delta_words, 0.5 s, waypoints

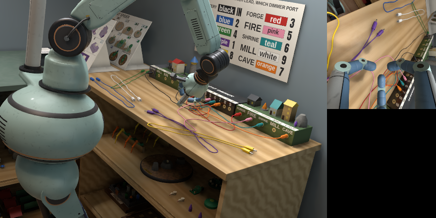R 129 453 1367, -28 75 60, 50 -42 76, 26, tips 0 -21 133, 19 11 133, -18 10 133. Base. Camera 539, 4 34 94, 99 -11 0

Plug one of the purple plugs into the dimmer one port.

R left 76 down 32 away 14 tipnear 8 ccw 31 close 1i500500500m500500500 B500500500
